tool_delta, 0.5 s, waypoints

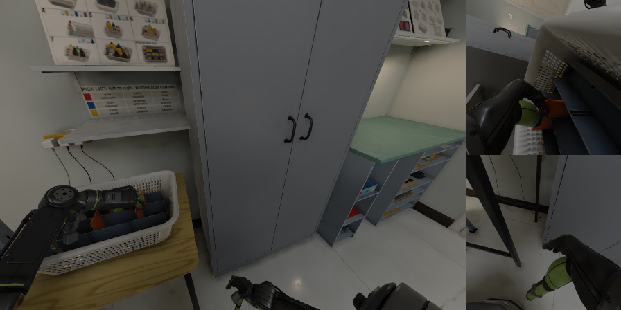R -5 844 279, -40 89 -22, -25 13 96, 96, tips 15 -10 124, 21 99 126, 4 103 125, -13 104 121, -28 103 103. L -374 468 436, -3 84 55, -95 15 -28, 0, tips 15 -40 124, 24 -53 126, 5 -53 125, -10 -43 55, -22 -42 51. Base. Head -29 29. Camera 1287, 0 48 88, 100 0 0

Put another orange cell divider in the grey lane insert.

R500500500t500500500i500505498m500500500l501501500 L504501507t500481492i497510496m500508496r500500500l500500500 B500500500
